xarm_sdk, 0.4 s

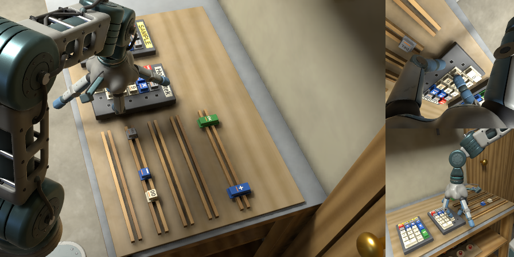R 370 316 59, -3 16 -99, -23 96 16, 29, tips 0 -25 157, 124 0 138, 0 23 156, -124 0 138. Camera 406 -337 865, 14 56 -82, 99 -10 10
arm.set_servo_cartesian([369.8, 316.4, 59.1, 170.7, 0.5, -166.3])
arm.set_gripper_position(153)
arm.move_thumb(0.0, -24.5, 157.0)
arm.move_index(123.7, 0.0, 138.5)
arm.move_middle(0.0, 23.4, 156.0)
arm.move_ring(-124.0, 0.0, 138.2)

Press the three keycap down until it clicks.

arm.set_servo_cartesian([370.5, 314.3, 56.6, 171.5, 0.1, -166.5])
arm.set_gripper_position(165)
arm.move_thumb(0.0, -25.0, 157.0)
arm.move_index(123.8, 0.0, 138.7)
arm.move_middle(0.0, 25.6, 158.4)
arm.move_ring(-123.8, 0.0, 138.5)
